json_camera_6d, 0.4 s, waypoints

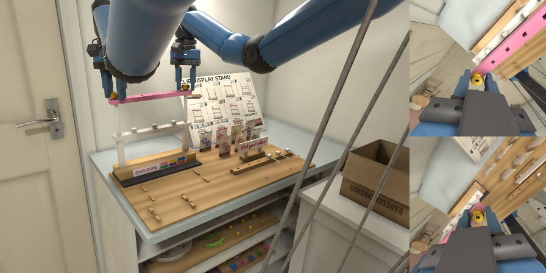R -65 -171 955, -3 93 37, 100 5 -6, 36. L -263 -124 826, -2 93 37, 93 16 -34, 36. Base. Camera 483, 2 -93 -37
{"right": {"position": [-0.065, -0.171, 0.955], "rotation": [0.072, -0.370, 0.926, 0.997, 0.053, -0.057], "gripper": 0.036}, "left": {"position": [-0.263, -0.124, 0.826], "rotation": [0.374, -0.339, 0.863, 0.927, 0.158, -0.339], "gripper": 0.036}, "base": [0.000, 0.000, 0.000]}

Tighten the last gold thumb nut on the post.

{"right": {"position": [-0.065, -0.171, 0.955], "rotation": [-0.734, -0.267, 0.624, 0.678, -0.253, 0.690], "gripper": 0.036}, "left": {"position": [-0.262, -0.126, 0.826], "rotation": [-0.488, -0.336, 0.806, 0.873, -0.163, 0.460], "gripper": 0.036}, "base": [0.000, 0.000, 0.000]}
